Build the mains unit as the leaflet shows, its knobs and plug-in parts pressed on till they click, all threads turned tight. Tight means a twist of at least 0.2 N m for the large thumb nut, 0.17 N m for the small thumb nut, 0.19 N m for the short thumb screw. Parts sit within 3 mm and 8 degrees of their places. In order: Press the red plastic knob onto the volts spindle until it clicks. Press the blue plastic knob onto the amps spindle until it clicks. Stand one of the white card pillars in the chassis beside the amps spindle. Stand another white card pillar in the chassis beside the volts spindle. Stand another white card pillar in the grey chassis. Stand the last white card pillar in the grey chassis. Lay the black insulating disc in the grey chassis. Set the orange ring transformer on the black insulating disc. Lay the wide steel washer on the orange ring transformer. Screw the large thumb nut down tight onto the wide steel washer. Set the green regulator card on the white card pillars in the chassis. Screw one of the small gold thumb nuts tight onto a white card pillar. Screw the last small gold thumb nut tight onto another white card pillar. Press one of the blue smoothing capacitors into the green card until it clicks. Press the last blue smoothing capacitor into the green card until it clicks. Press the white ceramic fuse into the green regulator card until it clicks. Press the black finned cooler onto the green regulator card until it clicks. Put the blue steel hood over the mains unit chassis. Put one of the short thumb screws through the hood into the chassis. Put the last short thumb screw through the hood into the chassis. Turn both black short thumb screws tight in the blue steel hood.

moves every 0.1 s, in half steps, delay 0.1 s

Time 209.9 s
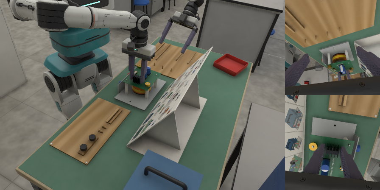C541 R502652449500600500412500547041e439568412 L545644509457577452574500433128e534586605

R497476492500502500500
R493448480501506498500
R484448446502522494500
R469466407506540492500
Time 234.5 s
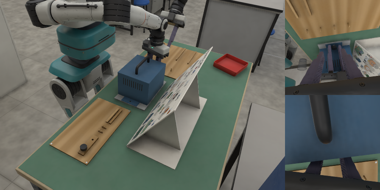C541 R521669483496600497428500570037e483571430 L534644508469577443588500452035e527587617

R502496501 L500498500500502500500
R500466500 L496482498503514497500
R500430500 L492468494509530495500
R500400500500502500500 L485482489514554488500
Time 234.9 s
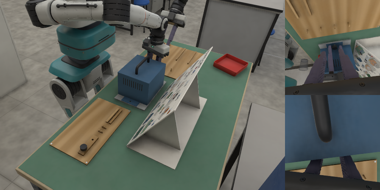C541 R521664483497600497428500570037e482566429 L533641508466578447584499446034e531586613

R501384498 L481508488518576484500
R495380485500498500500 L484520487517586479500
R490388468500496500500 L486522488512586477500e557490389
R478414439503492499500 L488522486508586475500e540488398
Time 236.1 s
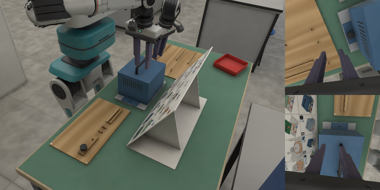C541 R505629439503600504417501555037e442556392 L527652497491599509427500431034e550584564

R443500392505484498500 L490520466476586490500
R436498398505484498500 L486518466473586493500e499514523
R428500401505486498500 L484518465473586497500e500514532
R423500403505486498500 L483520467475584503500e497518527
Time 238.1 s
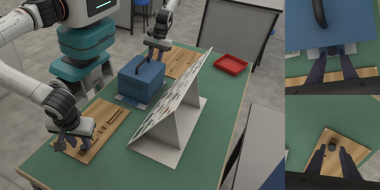C541 R456664368503597526401500515037e388584384 L520665483488597478412500548034e549594570

R500518500e504494500 L500512500e501500498
R500536500 L500522500e499510502
R503528499 L502526501
R500512500 L502524501
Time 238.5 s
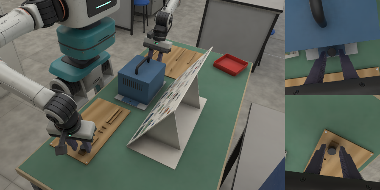C541 R456669368503597526401500515037e389583383 L520668483487597478412500548034e549595570

R500502500 L500516500
L498506499498500499500
hold
hold
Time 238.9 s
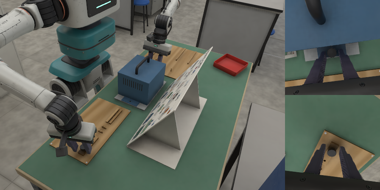C541 R456670368503597526401500515037e389583383 L520671483488597477412500548034e549597570

R500500500500500500462
hold
hold
hold
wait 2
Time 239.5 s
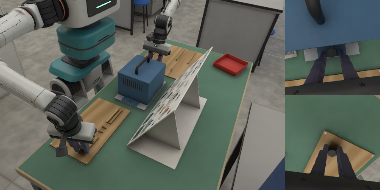C541 R456670368503597526401500515023e389583383 L520671483488597477412500548034e549597570

R500496500
R502474501
R504450506
R520454536500506500500
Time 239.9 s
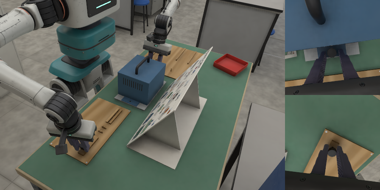C541 R457666368504597526401500515022e389583383 L521671483488597477412500548034e549597570

R540474571500512500500
R552490593500514500500
R557498602503514499500
R558502604503516499500
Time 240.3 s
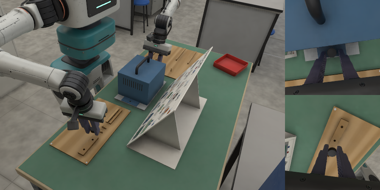C541 R467661387506597524403500524022e390582383 L521671483488597477412500548034e549597570

R558502604503516499500
R558500604501516498500e551482491
R558500604501516498500e562480491
R559500603501516498500
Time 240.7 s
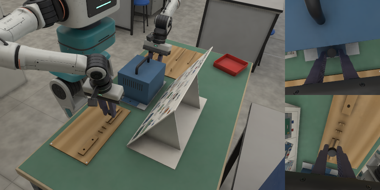C541 R478661407509597524406500534022e398580381 L520671483488597477412500548034e549597570

R558502604502516501500
R554504598502516501500
R550508588501514498500
R533522557501510498500e560496507
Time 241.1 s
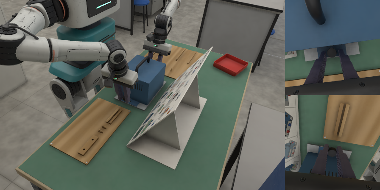C541 R491662429511597523411500545022e416577380 L521671483488597477412500548034e549597570

R513532525 L500500500
R504524506
R500510500
hold
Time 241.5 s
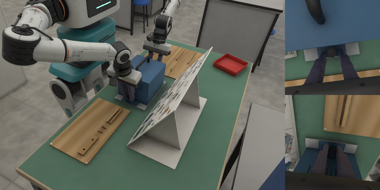C541 R494667434512597523412500548022e425578381 L521671483488597477412500548034e549597570

hold
hold
R503500499
R503502497
R503504499
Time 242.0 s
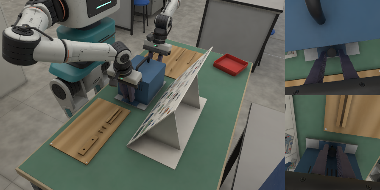C541 R494667434512597523412500548022e425578381 L521671483488597477412500548034e549597570

R500506500
R500508500
R500510500
R500508500
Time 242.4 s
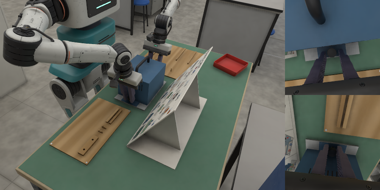C541 R494668434512597523412500548022e426578381 L521671483488597477412500548034e549597570

R500506500
R501504503
hold
R501504503
R501506503500502500500
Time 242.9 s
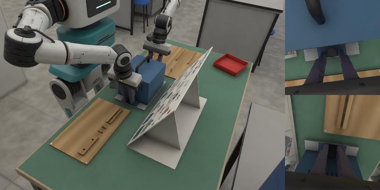C541 R494669434512597523412500548022e426579381 L520671483488597477412500548034e549597570

R501506503501516498500
R500506504501530498500
R500506504500536500500
R500504504500534500500
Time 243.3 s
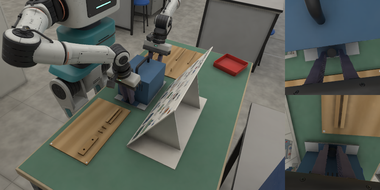C541 R494669434515597521418500557022e425579381 L520671483488597477412500548034e549597570

R501498503500522500500
R501492503
hold
hold
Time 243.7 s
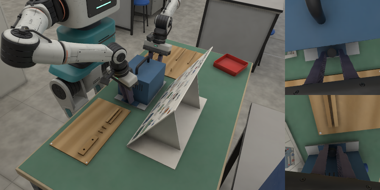C541 R494669434518597518429500570022e424579381 L521671483488597477412500548034e549597570

R500500500500500500500
hold
hold
hold
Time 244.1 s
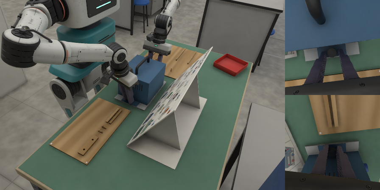C541 R494669434517597518429500570022e425579381 L521671483488597477412500548034e549597570

R499500502500500500510 L500500500500500500493
R500500500500500500505
hold
hold
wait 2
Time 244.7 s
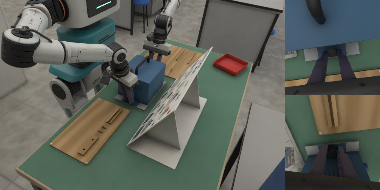C541 R494669434517597518429500570027e425579381 L521671483488597477412500548027e549597570

R498500499500498500500
R500504500501476498500
R503512499503448499500
R499510502502454501500 L505500498
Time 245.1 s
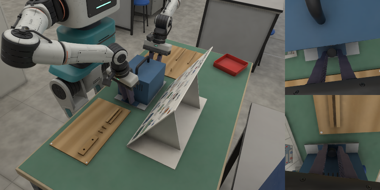C541 R494670434516597520420500560027e424579381 L521671483488597477412500548027e549597570

R492504503 L510500496
R483500493 L516500509
R479502478500500500500 L521500522500498500500
R487502475 L513500525
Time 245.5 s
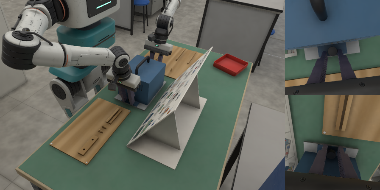C541 R493671433513596523412501548027e424580381 L522671484487596477412499548028e549597571

R509500484 L493498517
R525500508 L477500493
R528502538e552494511 L474502463
R514500540 L485500459
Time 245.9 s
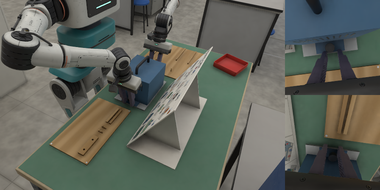C541 R494671432511597523412499547028e424581381 L521671485488597477412500547028e548597574

R498498521 L501500477
R480498492 L520500508
R471500464 L529500536
R480502464 L521498539
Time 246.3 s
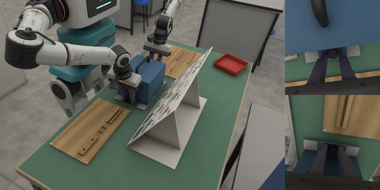C541 R494671434514596522412501548028e426580381 L521671483486597478412499548028e549598569

R500502478 L500498522
R523500507 L478500491
R529500536 L474502463e507500453
R514500538 L485500459
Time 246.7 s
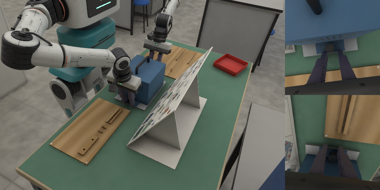C541 R494671433512597523412499547028e424581381 L521671485488597477412500547028e548597574

R498498521 L501500477
R480498492 L522500509
R471500464 L530500536
R479502463 L521500539
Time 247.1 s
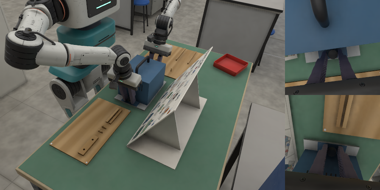C541 R494670434514596522412501548028e426580381 L521671483486596478412499548028e549597569

R500502478e499494502 L499500523
R523500507 L477500493e502498484
R529500536 L474500463
R514500538 L485498457
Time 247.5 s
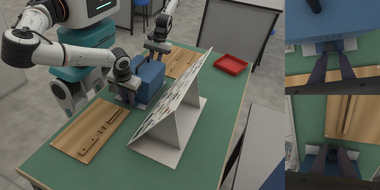C541 R494671433512597523412499548028e424579381 L521671485488597478412500547028e548597574

R498498521 L501500477
R480498492 L520500508
R471500464 L529500536
R480502464 L521500539
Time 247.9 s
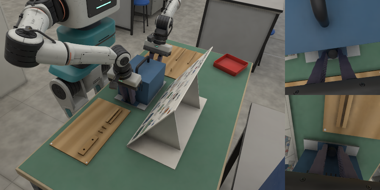C541 R494670434514596522412501548028e427579381 L521671483486596478412499548028e549597569

R502504479 L499498523
R523502507 L477500493
R526500537 L474502463
R514500538 L485500459
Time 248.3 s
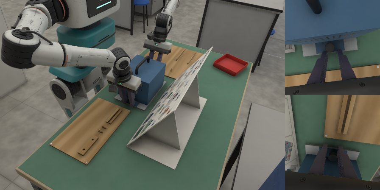C541 R494671433512597523412499548028e424580381 L521671485489597477412501547028e548597574

R498498521 L501500477
R480498492 L520500508
R471498464 L529500536
R480500464 L520498536
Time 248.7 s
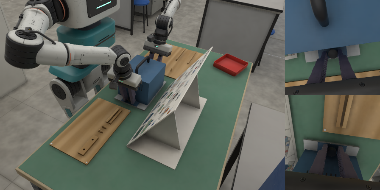C541 R493671433514596522412501548027e423580381 L522671484486596478412499548028e548598572

R502502479 L498498521
R523502507 L480502492e502498484
R527500535 L474502463e508498456
R514500538 L485500459
